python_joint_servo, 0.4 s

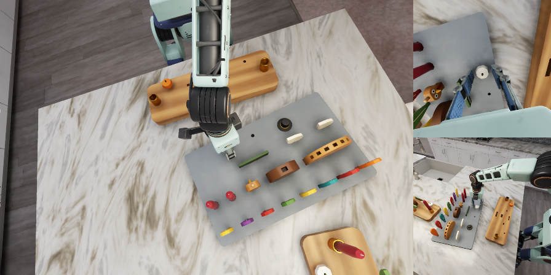R joints -27 53 -36 79 34 59 59, 618 50 53, -1 0 -100, -97 -26 1, 50. Torso joints 438. Camera 811 76 700, -33 -11 -94, 16 97 -17
arm.servo_j([-0.463, 0.932, -0.631, 1.374, 0.588, 1.032, 1.031])
arm.gripper.move(0.050)
torso.move(0.438)

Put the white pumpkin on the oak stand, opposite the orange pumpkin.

arm.servo_j([-0.460, 0.944, -0.624, 1.378, 0.595, 1.013, 1.027])
